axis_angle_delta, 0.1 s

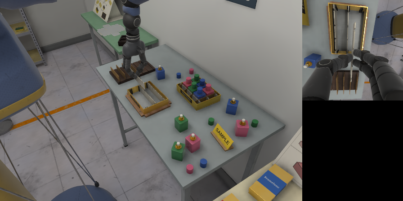R 605 -10 141, -6 3 -100, -96 27 7, 0, tips 0 -10 176, 15 9 177, -15 9 177. Base. Camera 39 -762 748, 50 58 -65, 71 -70 -8

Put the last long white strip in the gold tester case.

position: -3.0 -3.4 -0.8; rotation: -0.43 0.90 0.07 0.5; gripper: 0.0; thumb: 0.0 1.7 -0.8; index: 0.0 -1.3 -0.6; middle: 0.0 -1.4 -0.6
base: 0.0 0.0 0.0
